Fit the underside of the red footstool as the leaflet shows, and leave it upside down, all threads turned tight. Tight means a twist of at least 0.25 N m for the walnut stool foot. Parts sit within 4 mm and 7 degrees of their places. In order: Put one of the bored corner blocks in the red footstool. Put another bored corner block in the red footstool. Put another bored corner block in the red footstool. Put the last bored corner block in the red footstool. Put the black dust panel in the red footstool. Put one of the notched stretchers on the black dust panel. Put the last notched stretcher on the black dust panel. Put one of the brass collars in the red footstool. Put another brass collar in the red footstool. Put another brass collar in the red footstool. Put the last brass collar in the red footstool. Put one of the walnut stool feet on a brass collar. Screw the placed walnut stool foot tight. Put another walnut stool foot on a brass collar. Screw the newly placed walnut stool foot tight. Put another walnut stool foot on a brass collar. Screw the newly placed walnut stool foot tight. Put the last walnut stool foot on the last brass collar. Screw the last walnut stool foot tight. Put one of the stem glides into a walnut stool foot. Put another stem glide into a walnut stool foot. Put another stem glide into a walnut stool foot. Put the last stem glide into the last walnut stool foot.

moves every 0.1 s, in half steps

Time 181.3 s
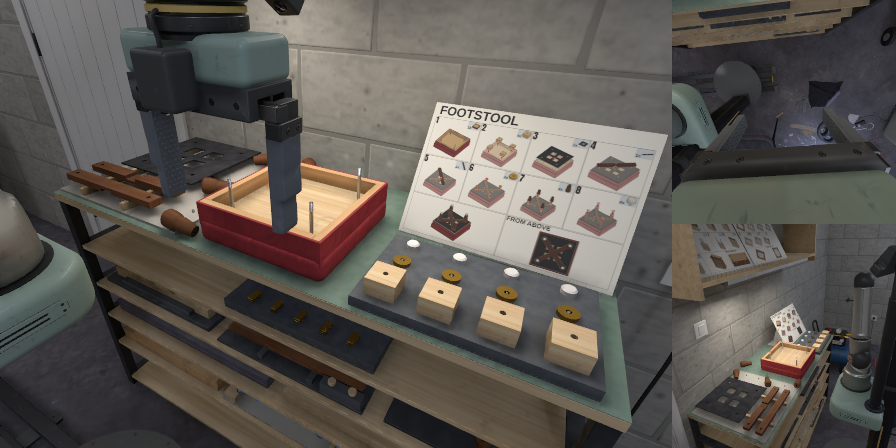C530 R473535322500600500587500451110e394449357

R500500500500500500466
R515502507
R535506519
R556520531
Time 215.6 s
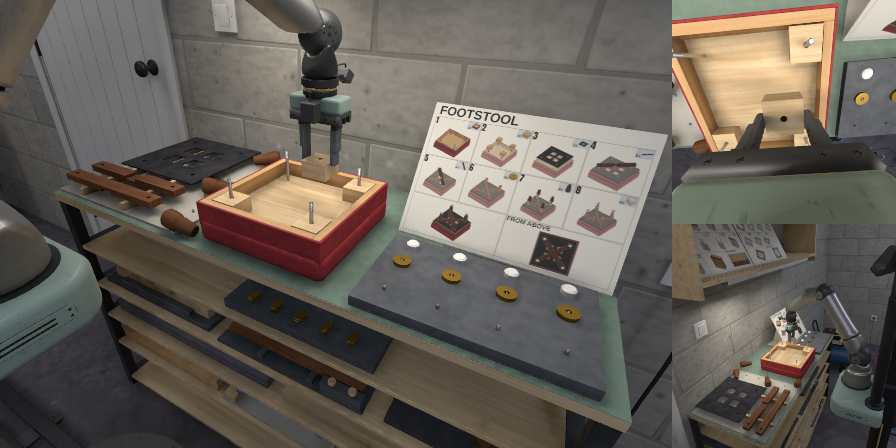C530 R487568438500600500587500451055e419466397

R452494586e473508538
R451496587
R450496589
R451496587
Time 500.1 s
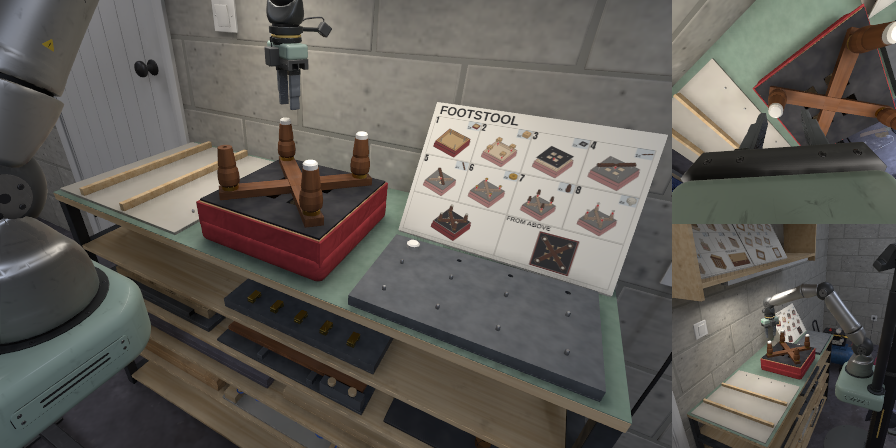C530 R472549471500600500550500414048e430466394

R574492440
R576510436
R579514435
R579514433
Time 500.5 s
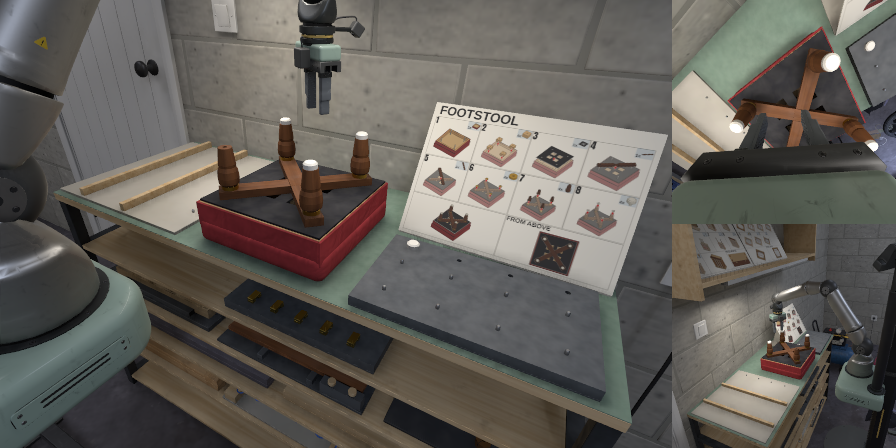C530 R488549457500600500550500414048e436465388

R579514435
R579514435
R579514435
R579516435
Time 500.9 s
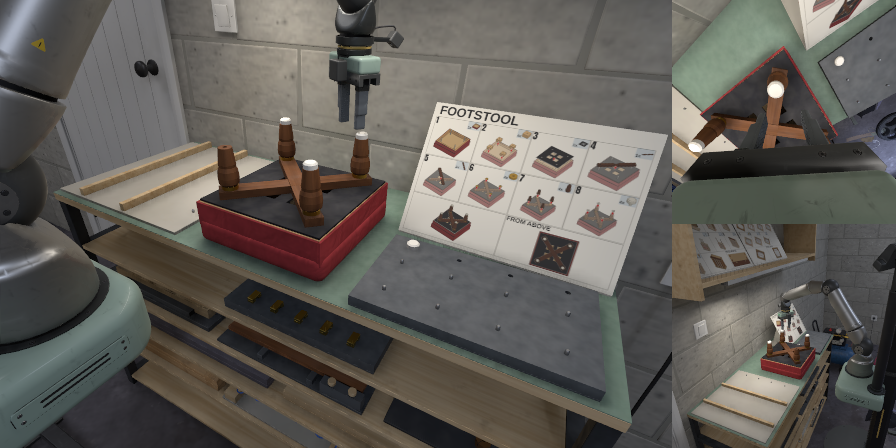C530 R506552442500600500550500414048e443466383

R579518435
R578522437
R574532440
R568546443500498500500e550526483
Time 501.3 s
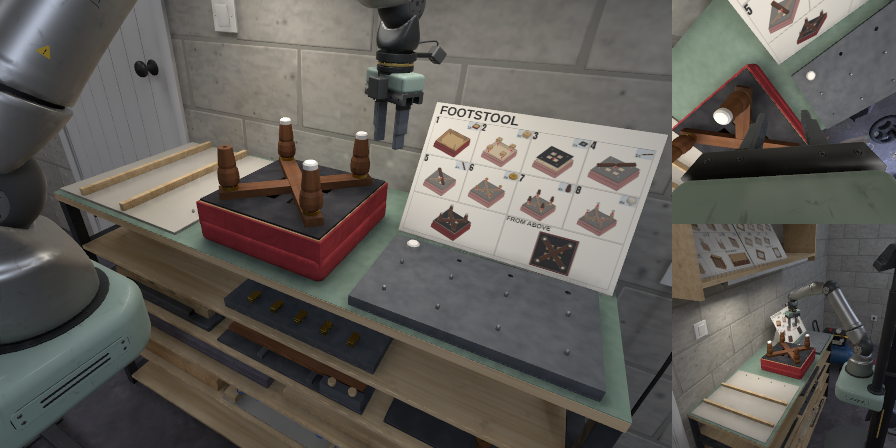C530 R523558428500600500550500414048e452469380

R562560447
R553574456
R541586468
R529592476
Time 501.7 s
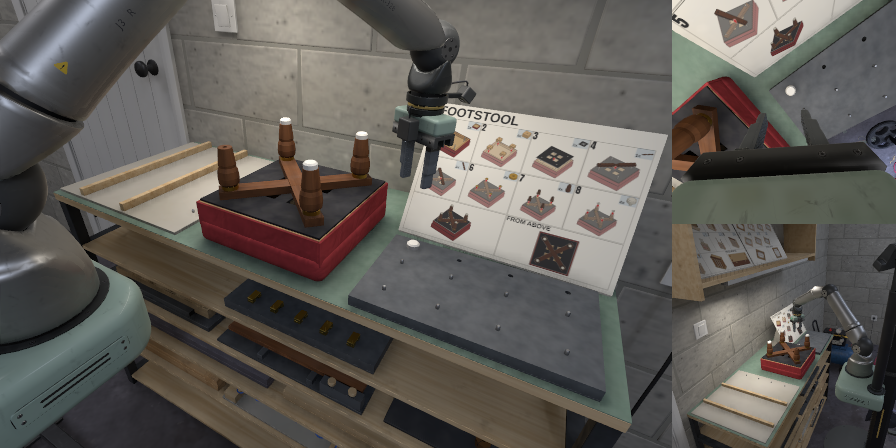C530 R534571419499600500551500414048e463478378

R518596484
R510586493
R503564499
R498538499
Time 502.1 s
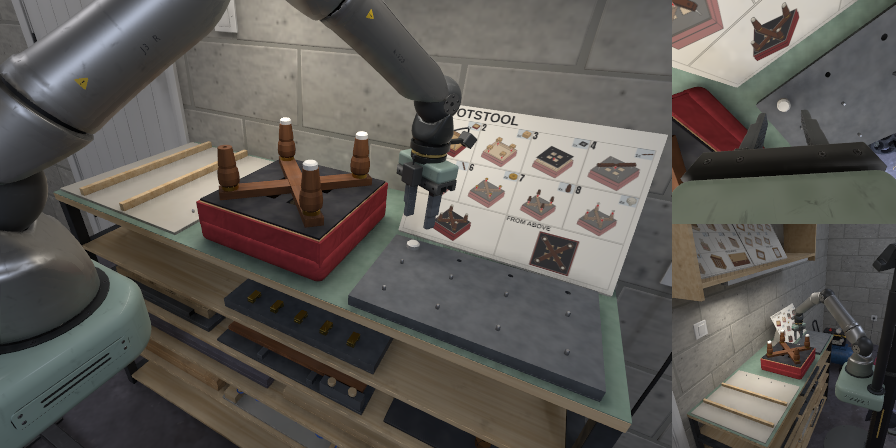C530 R538592416500600500551500414048e470486380

R498516499
R500502500
hold
hold
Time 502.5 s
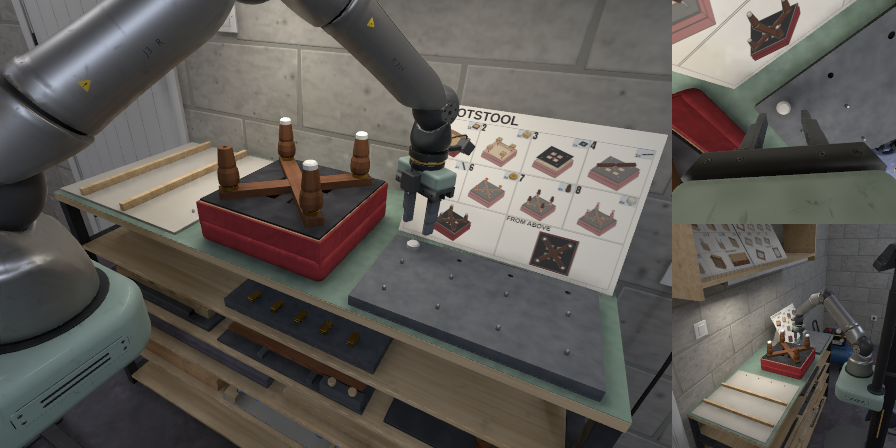C530 R538594416500600500551500414048e470487381

R498520499
R496540500
R496544500
R498536499
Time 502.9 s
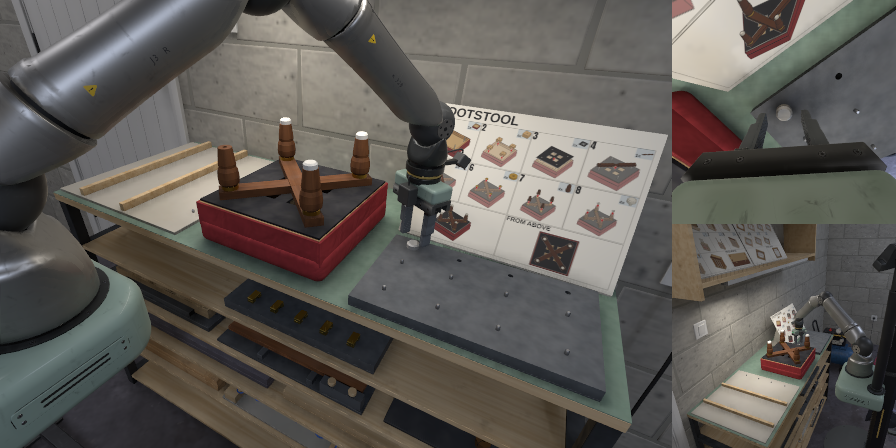C530 R537602416500600500551500414048e472489382

R498528499
R500520500
R500510500
hold
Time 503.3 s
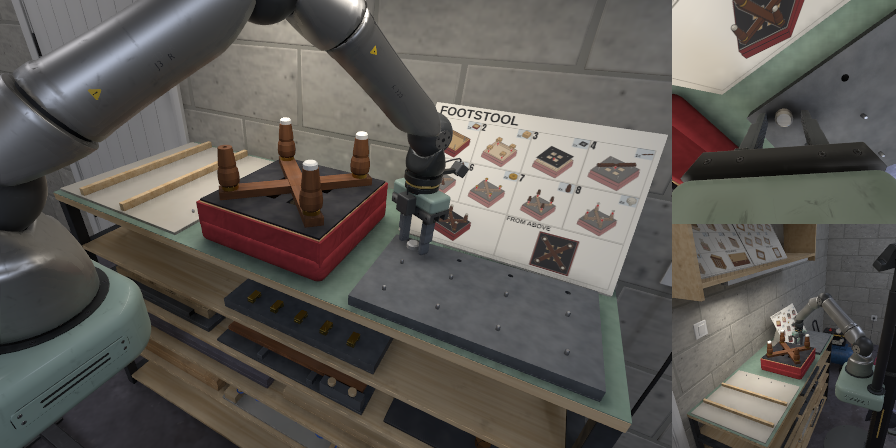C530 R537606415500600500551500414048e473492383

R500500500
hold
R500500500500500500460
R500500500500500500460
R500500500500500500460
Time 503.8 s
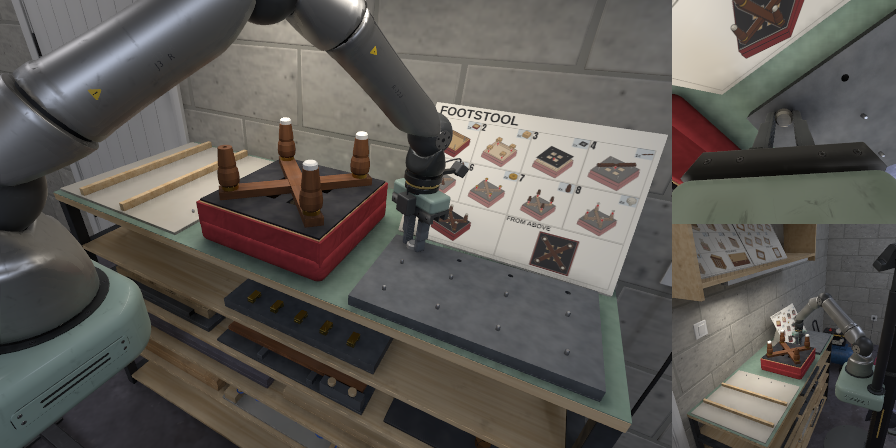C530 R537606415500600500551500414024e473492383

hold
R500494500
R500464500
R497432501
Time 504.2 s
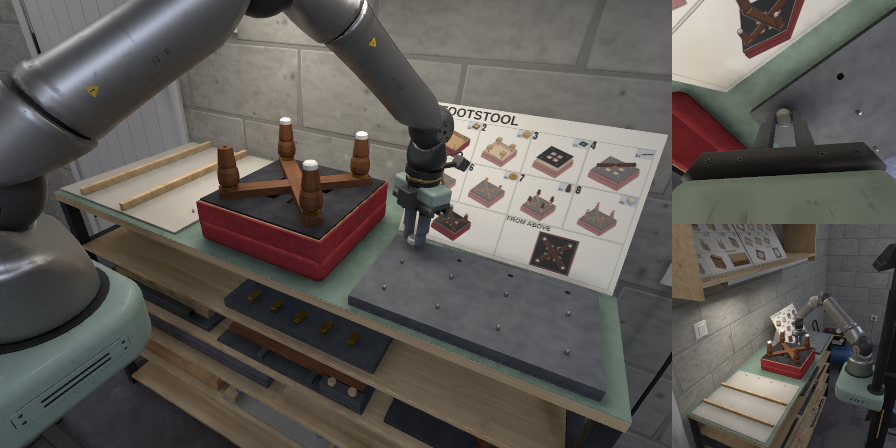C530 R537603415500600500551500414024e472490382

R488410503
R476402504
R457404507
R440416510
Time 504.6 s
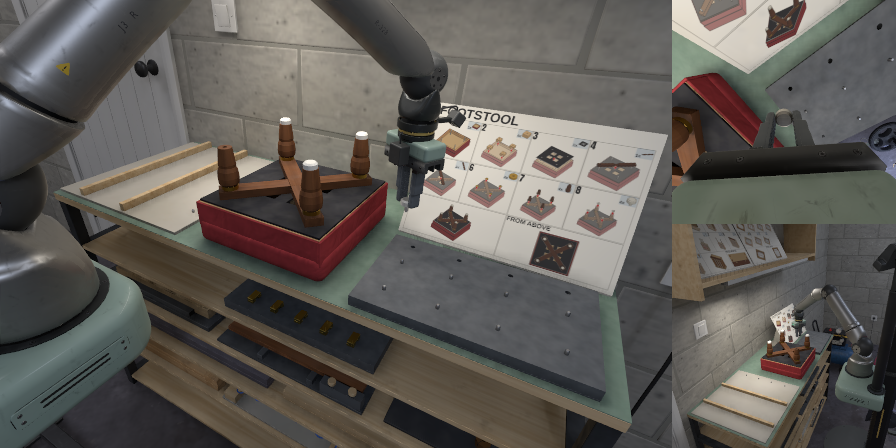C530 R530579417500600501551500414024e463477379

R425432514
R412448514
R404460517
R399468517
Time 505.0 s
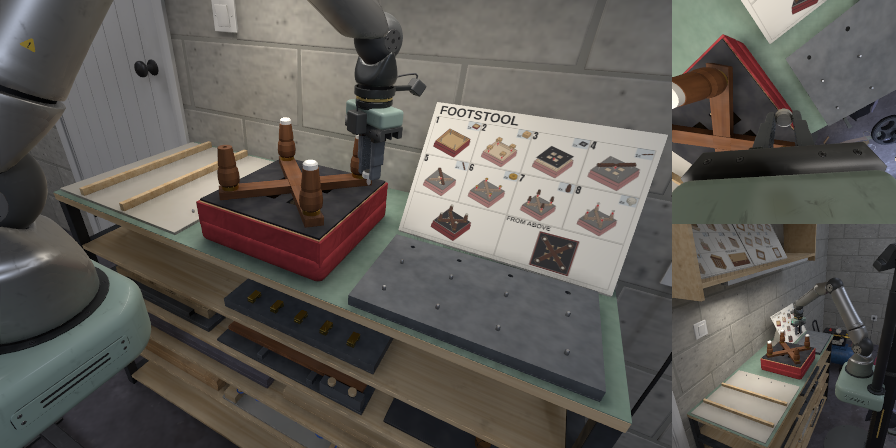C530 R509568421500600500551500414024e447464376

R399474517
R399476517
R399476517
R398474516
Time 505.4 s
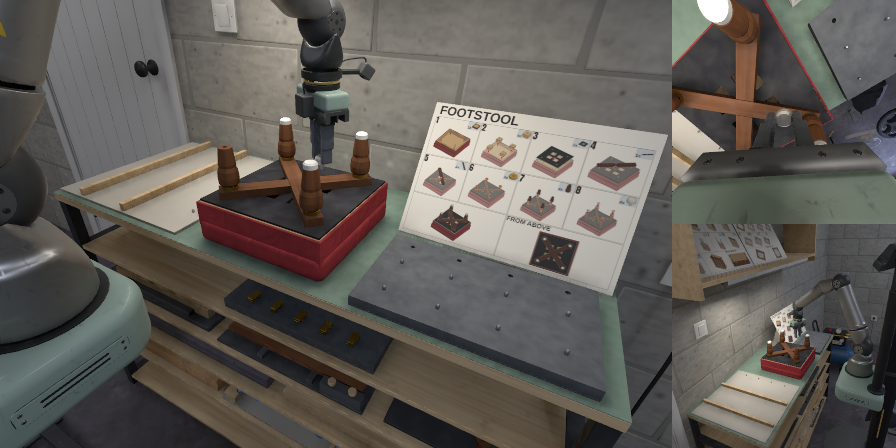C530 R487563425500600500551500414024e433456372

R397474518
R399474519
R399474517
R398474516
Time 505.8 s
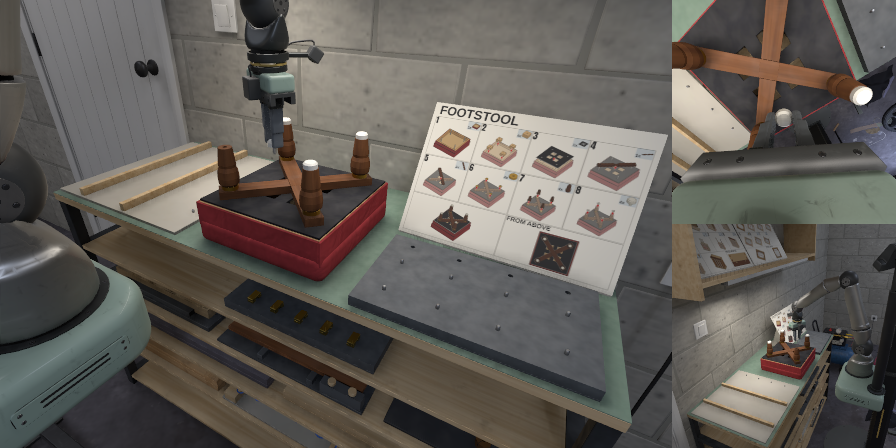C530 R464557429500600500551500414024e420451367

R399474517
R404476517
R423482513
R447486509
